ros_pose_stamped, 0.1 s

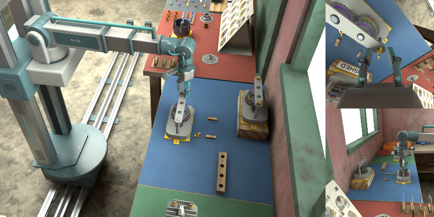R 695 -97 136, 0 0 -100, -66 76 0, 42. Camera 788 -1183 1134, -12 69 -72, 99 17 0
pose: {position: {x: 0.6948, y: -0.0972, z: 0.1356}, orientation: {x: -0.350, y: 0.937, z: -0.001, w: 0.002}}
gripper: {position: 0.0416}

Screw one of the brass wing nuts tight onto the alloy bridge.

pose: {position: {x: 0.6946, y: -0.0962, z: 0.1356}, orientation: {x: -0.646, y: 0.763, z: 0.000, w: 0.002}}
